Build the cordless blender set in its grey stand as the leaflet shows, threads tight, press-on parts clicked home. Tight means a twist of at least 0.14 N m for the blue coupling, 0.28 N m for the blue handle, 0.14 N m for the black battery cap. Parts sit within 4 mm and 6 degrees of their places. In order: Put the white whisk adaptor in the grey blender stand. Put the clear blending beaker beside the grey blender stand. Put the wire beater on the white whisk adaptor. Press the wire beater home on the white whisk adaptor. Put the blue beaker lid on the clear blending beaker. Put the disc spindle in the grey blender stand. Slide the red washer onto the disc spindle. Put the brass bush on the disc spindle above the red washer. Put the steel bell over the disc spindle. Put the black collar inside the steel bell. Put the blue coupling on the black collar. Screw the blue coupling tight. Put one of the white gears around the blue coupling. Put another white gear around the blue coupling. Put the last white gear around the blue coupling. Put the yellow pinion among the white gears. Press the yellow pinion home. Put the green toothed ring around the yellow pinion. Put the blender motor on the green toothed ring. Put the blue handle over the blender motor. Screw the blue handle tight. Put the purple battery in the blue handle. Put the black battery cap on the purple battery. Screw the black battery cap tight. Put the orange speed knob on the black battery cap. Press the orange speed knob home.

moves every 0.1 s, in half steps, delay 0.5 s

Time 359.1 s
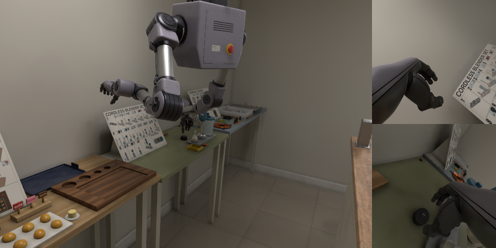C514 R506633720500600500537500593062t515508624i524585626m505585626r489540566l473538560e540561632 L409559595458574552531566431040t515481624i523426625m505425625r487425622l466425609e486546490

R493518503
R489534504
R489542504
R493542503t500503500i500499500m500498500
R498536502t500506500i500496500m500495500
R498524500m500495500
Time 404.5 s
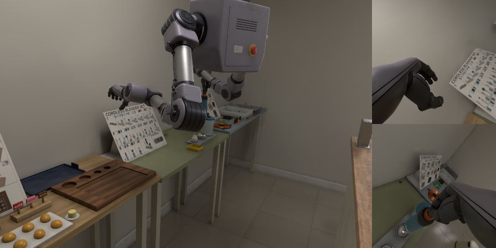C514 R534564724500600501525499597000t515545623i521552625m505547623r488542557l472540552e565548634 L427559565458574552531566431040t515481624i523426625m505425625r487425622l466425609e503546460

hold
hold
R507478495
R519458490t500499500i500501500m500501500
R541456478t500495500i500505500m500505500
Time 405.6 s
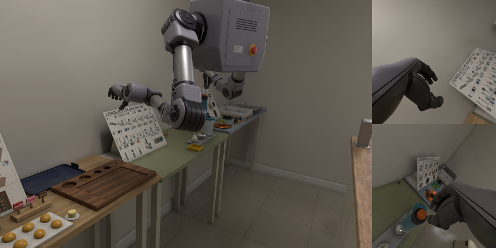C514 R539554722500600501525500597017t515531624i522563626m505563625r489540566l473538560e568547636 L427559565458574552530566431040t515481624i523426625m505425625r487425622l466425609e503546460

hold
hold
hold
hold
hold
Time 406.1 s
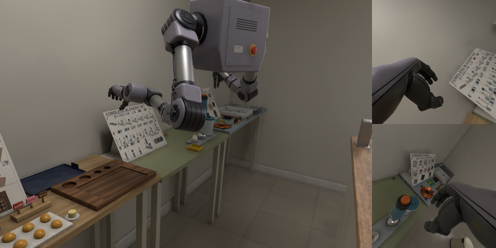C514 R553551713500600500525499597051t515515624i523580626m505580625r489540566l473538560e589547634 L427559565458574552530566431040t515481624i523426625m505425625r487425622l466425609e503546459

hold
hold
hold
hold
hold
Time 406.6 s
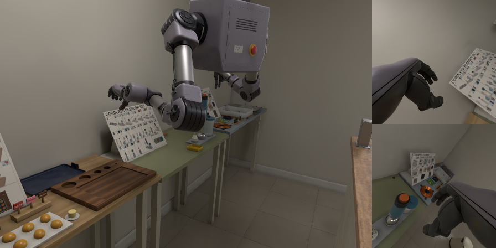C514 R554551713500600500525500597060t515509624i524584626m505584625r489540566l473538560e591547634 L427559565458574552530566431040t515481624i523426625m505425625r487425622l466425609e503546460

hold
hold
hold
hold
hold
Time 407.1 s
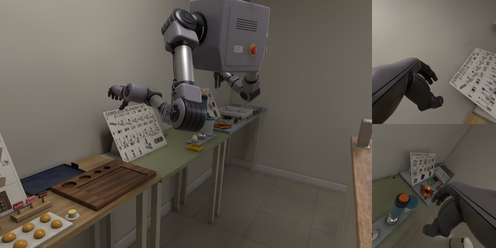C514 R554551713500600500525500597060t515509624i524584626m505584625r489540566l473538560e591547634 L427559565458574552530566431040t515481624i523426625m505425625r487425622l466425609e503546460

done
